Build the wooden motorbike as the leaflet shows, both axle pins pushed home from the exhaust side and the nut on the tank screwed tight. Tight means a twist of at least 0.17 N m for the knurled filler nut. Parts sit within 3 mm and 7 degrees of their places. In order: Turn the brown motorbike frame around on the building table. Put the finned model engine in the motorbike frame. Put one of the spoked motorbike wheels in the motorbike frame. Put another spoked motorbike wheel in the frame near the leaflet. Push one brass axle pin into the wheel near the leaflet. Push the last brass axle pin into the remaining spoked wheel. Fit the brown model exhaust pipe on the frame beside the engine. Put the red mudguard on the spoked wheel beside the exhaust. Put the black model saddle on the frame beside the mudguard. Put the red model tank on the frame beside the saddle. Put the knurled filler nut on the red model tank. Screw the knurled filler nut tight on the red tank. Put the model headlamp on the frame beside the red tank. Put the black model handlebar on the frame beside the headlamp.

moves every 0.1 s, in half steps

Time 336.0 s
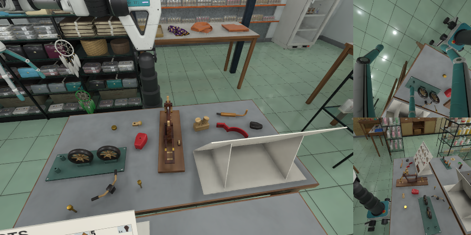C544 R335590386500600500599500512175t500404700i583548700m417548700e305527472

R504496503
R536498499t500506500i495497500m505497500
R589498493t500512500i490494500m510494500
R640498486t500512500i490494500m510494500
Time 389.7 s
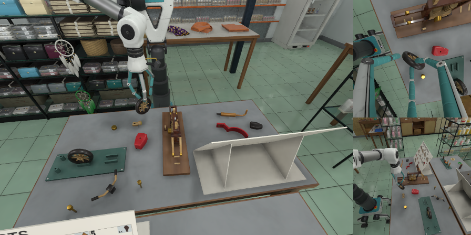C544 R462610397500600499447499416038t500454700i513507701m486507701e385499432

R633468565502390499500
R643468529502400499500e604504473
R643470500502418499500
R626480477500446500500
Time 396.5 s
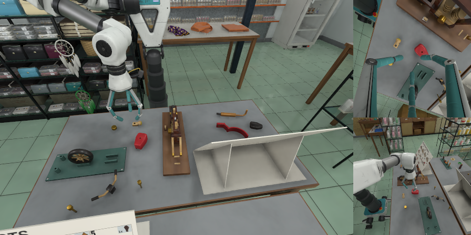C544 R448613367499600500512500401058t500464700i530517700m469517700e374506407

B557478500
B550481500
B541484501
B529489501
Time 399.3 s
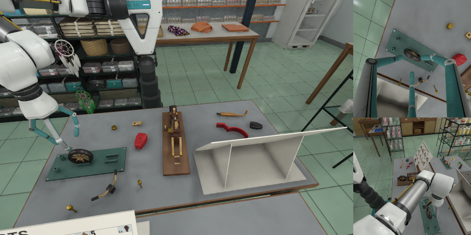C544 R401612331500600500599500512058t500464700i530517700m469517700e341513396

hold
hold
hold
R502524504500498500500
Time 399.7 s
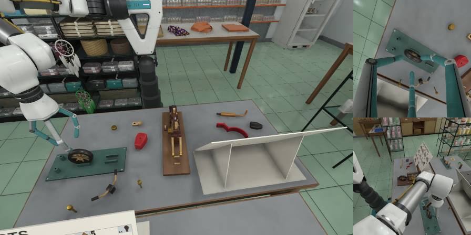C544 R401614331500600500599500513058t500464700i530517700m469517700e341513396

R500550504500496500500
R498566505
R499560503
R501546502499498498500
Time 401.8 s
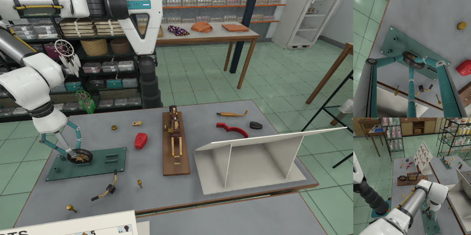C544 R400627331500600500599500516031t500464700i514505701m486505701e342520394

Ri478496493m522496493
Ri477499493m523499493
Ri476501493m525501493
hold
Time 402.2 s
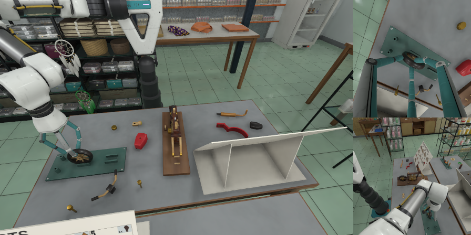C544 R400627331500600500599500516031t500464700i513507701m486507701e342520394

hold
R501478502e499488503
R503458501
R513442500500498500500
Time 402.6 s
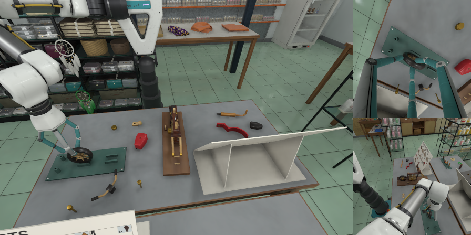C544 R400624331500600500599500516032t500464700i513508702m486508702e342518394

R529440498500494500500
R567446493500480500500
R606454486500464500500e565478456
R637464480500448500500e594484438
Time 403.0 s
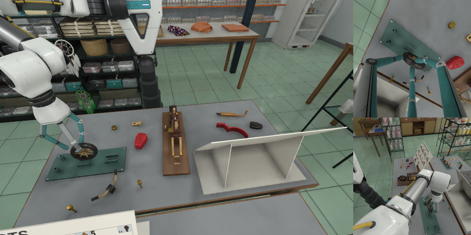C544 R411615330500600500596500528032t500464700i513508702m486508702e346514391

R654472478500438500500e608488435
R660480480500430500500e616496437
R661484479500426500500e622506441
R661486479500424500500e626512448
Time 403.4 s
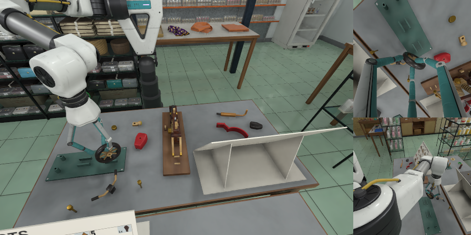C544 R437612325500600501578500563032t500464700i513508702m486508702e366512381

R661488479499424498500e630514455
R661490479499424498500e634520462
R660490481499424498500e638526469
R661490479497424499500e644530477
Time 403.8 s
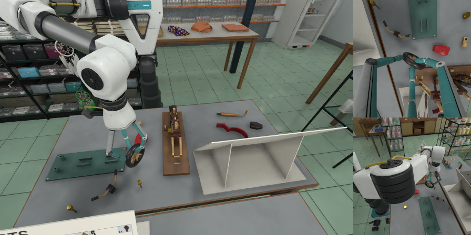C544 R464611321500600501543499590032t500464700i513508702m486508702e389515374

R661494479497426499500e653534485
R661494479497428499500e660534498
R656496482499434498500
R633500489499448498500
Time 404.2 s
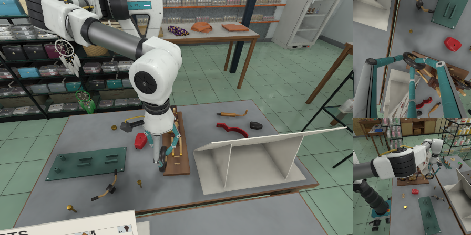C544 R487610318500600501509499600032t500464700i513508702m486508702e415520372

R605508500497464499500
R562518514497480499500
R529526525
R506520524e499502498
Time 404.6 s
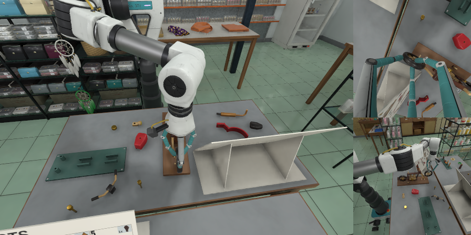C544 R501614319500600500492500600032t500464700i513508702m486508702e428525374

R500512516e499500498
hold
hold
hold
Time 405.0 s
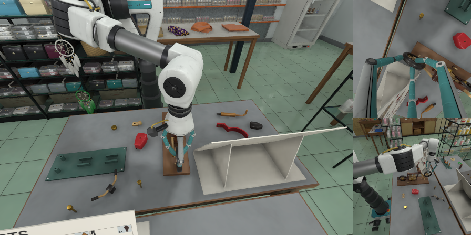C544 R501615320500600500492500600032t500464700i513508702m486508702e427525374

hold
hold
R499506514498502501500
R496514527497504499500
R495522537
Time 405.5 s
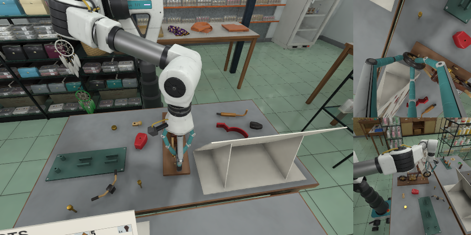C544 R500617322500600499493501600032t500464700i513508702m486508702e426525374

R497522540
R500524541
R499524539
R499522537
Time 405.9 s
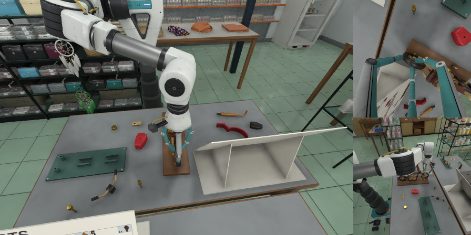C544 R500621329501600499494501600032t500464700i513508702m486508702e421525373

R498520530
R499518523
R499516514
R500510509
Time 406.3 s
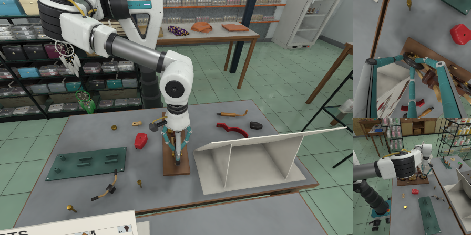C544 R500624332501600499494501600032t500464700i513508702m486508702e419527372

hold
hold
Ri505503500m495503500
Ri509505500m491505500
Ri511507500m488507500
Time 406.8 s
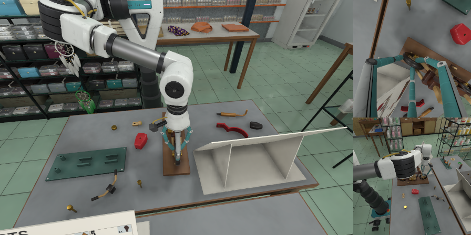C544 R499625332501600499494501600038t500464700i517510702m483511702e419527372

Ri507504500m493503500
Ri499499499m501499499
Ri496497498m505497498
Ri496497498
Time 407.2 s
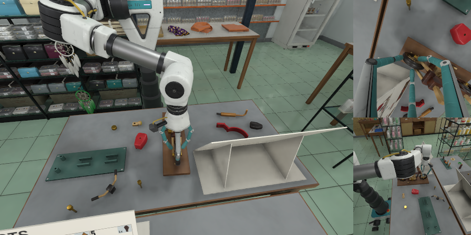C544 R500625332501600499494501600044t500464700i521512701m479513701e419527372

Ri498499499m502498499
hold
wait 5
R499454503e500474500
R499418503e496450502
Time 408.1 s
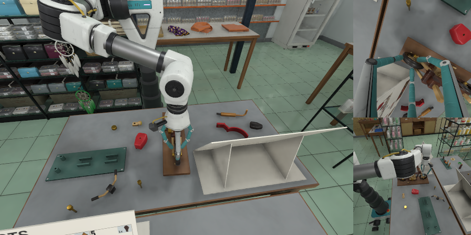C544 R499622332501600499494501600041t500464700i519511700m480511700e419526372

R501416502e496454500
Re500478500
R502484504
hold
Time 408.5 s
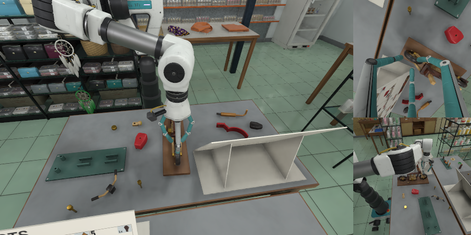C544 R499613332501600499494501600041t500464700i519511700m480511700e418520373

hold
R454498475496516497500t500503500
R409500445493532495500t500509500e417498493
R367504417491548491500t500513500e383498493
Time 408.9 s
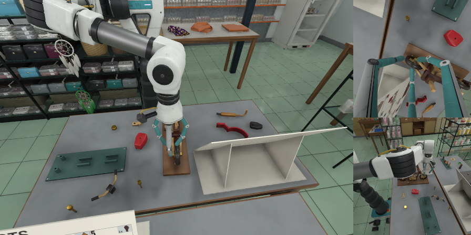C544 R491614326502600496504503600036t500471700i519511700m480511700e413520372

R358508413491554487500t500508498i490494497m511494497e380502497
R360518417491556487500t500502500i500500499m500501500e389508501
R372530424492550489500t500501500i503501500m498502500e403516505
R410544442493536492500
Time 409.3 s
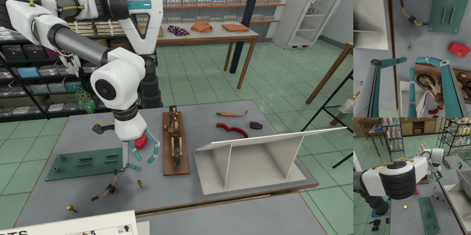C544 R468617312507599490534507594031t500477699i519510699m482511699e393520372

R448554462i502501501
R480544484499508498500
R494524494
hold
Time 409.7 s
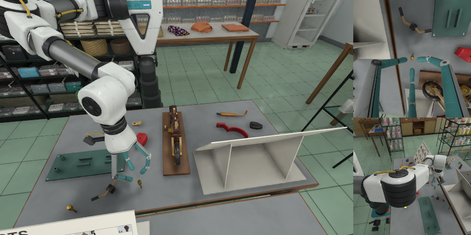C544 R464624308508599489540507591032t500477699i520511699m481511699e390525372

hold
hold
R506524499
R507550496
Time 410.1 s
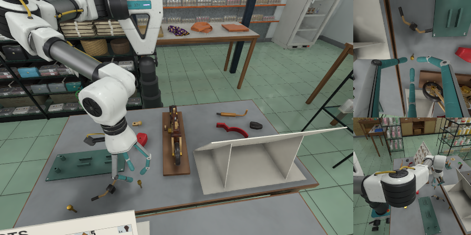C544 R464626308508599489540507591032t500477699i520511699m481511699e390525372

R509566495
R507560496e521534498
R507544496
R504532500
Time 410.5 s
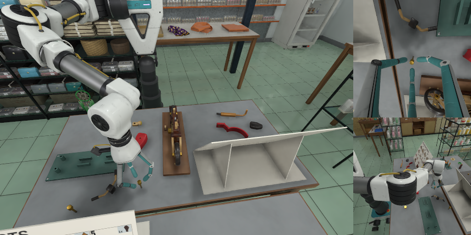C544 R465636307508599489540507591032t500477699i520511699m481511699e393531372

R504518500
R501510502
hold
hold
hold
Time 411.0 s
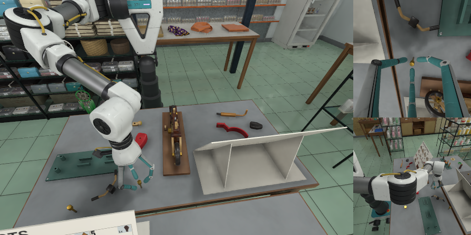C544 R465638307508599489540507591032t500477699i520511699m481511699e394533372

Rt500510501i490494501m510494501
hold
Rt500511500i490495500m509494500
hold
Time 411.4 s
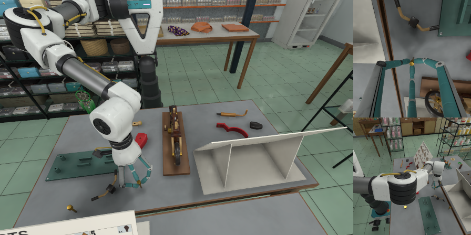C544 R465638307508599489540507591012t500487700i511506701m490506700e394533372

Rt500506499i495498499m504497499
Rt500509498i493496497m507496498
Rt500511497i491494496m509494497
Rt500512496i489492495m511492496
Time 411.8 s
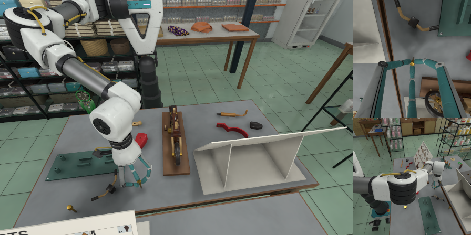C544 R465638307508599489540507591010t500490700i510507701m490507701e394533372

Rt500512495i488489494m513490495
Rt500513494i487488493m515488493
hold
hold
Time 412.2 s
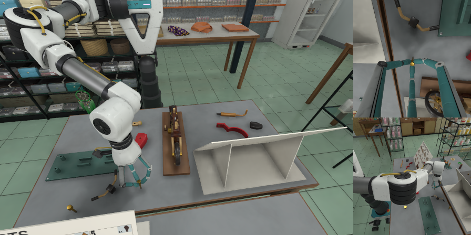C544 R465638307508599489540507591008t500490699i510506700m491505700e394533372

hold
R502454504
R502416504
R501414502
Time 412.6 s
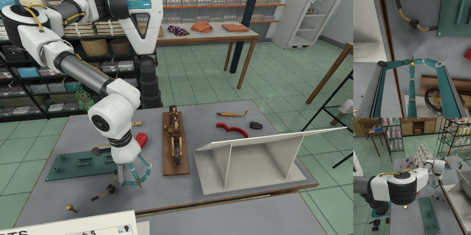C544 R465633307508599489540507591008t500490699i510505700m491505700e393530372

R502448504
hold
hold
hold
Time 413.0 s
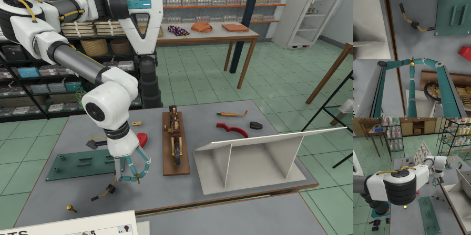C544 R465627307508599489540507591008t500490699i510505700m491505700e392527372

hold
R502498517505526484500e469498505
R503500530510552467500
R500500538517572452500
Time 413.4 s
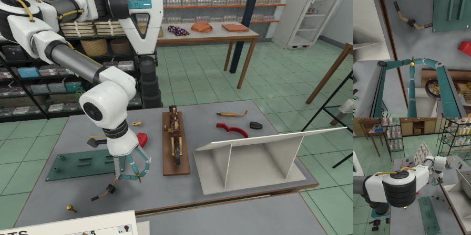C544 R466627308514599490550502586008t500490699i510505700m491505700e388527372

R498500538523576446500
R499502532529572444500
R500504530533568443500e411544528
R499506528538564443500
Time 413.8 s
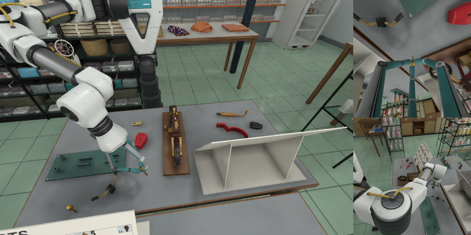C544 R467627313536593492575476561008t500490699i510505700m491505700e372532377

R499506528540560444500
R498506526545554444500
R501508527549550444500
R500510525554546444500
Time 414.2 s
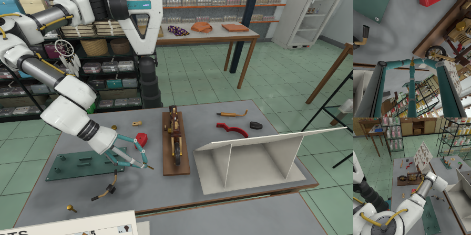C544 R469627319565576496575437519008t500490699i510505700m491505700e360541382

R500512525556544444500e463584536
R501514527562538446500e474588537
R501514527565536447500e485592535
R505516527569530447500e499604537
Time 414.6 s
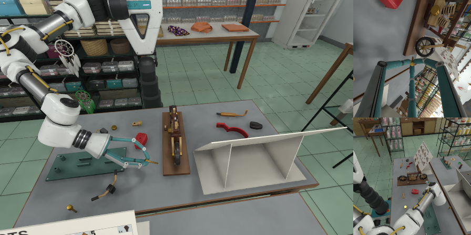C544 R470628323585553500552417478008t500490699i510505700m491505700e354555388

R506518528573528449500e508620544
R507520530576524452500e521630548
R506526533580520454500e533632553
R507534535580514459500e546626552
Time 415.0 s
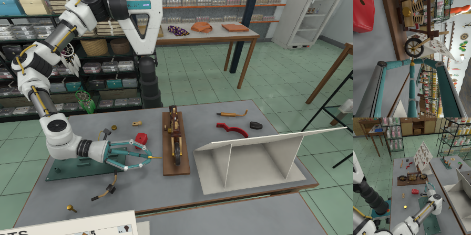C544 R472630327596527504523426437008t500490699i510505700m491505700e356574396

R513542536574510465500e556616549
R526536531553506476500e554588537
R536522521e544556519
R533506511
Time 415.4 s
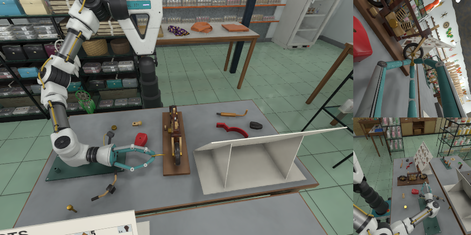C544 R474635332599510505510448415008t500490699i510505700m491505700e364590402

R521502505502500499500
hold
R501498502
hold
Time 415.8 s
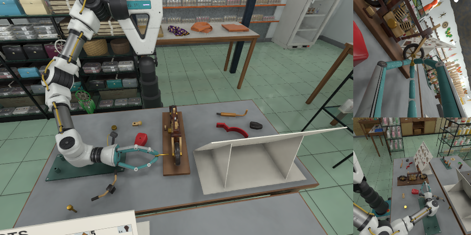C544 R478636332600508505509450414008t500490699i510505700m491505700e366591402

hold
R511496503
R518494504
R522494504
R518496504
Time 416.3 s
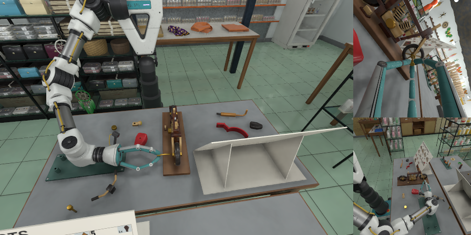C544 R480635333600508505509450414008t500490699i510505700m491505700e366591402

R513498502
R510498501
R510498501
R510498501
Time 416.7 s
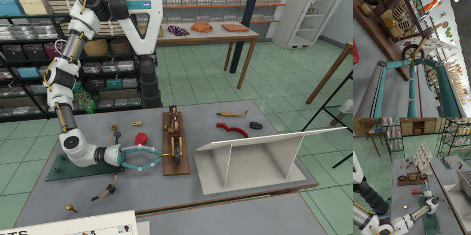C544 R481635332600508505509450414008t500490699i510505700m491505700e368592402

hold
hold
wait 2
R508498502
R516498505
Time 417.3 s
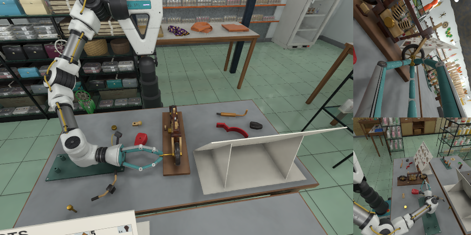C544 R482635332600508505509450414008t500490699i510505700m491505700e368592402

R523498506
R525496505
R525496505
R525496505
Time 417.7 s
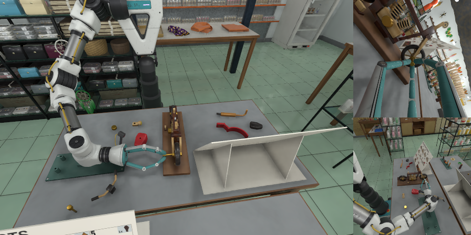C544 R486635333600508505509450414008t500490699i510505700m491505700e370592401

R521496505
R515498503
R511498503
R509498504
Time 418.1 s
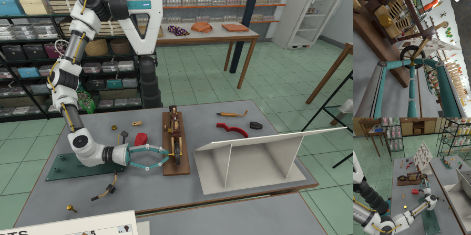C544 R488635333600508505509450414008t500490699i510505700m491505700e371593401

R509498504
R509498504
hold
hold
